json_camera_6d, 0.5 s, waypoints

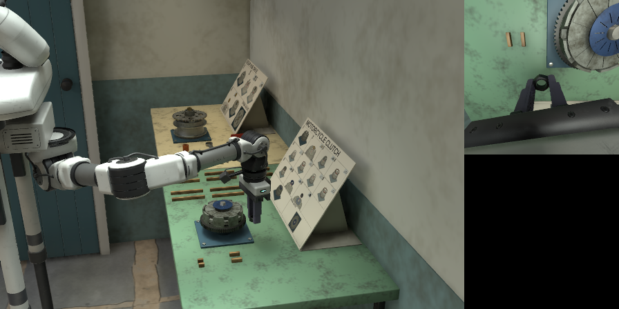R 64 178 1551, 1 93 38, -39 -34 85, 25. Base. Camera 848, -1 -93 -38
{"arm": {"position": [0.064, 0.178, 1.551], "rotation": [-0.921, 0.159, -0.355, -0.389, -0.345, 0.854], "gripper": 0.025}, "base": [0.000, 0.000, 0.000]}

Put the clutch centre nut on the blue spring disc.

{"arm": {"position": [0.052, 0.168, 1.557], "rotation": [-0.707, 0.278, -0.651, -0.708, -0.262, 0.656], "gripper": 0.012}, "base": [0.000, 0.000, 0.000]}
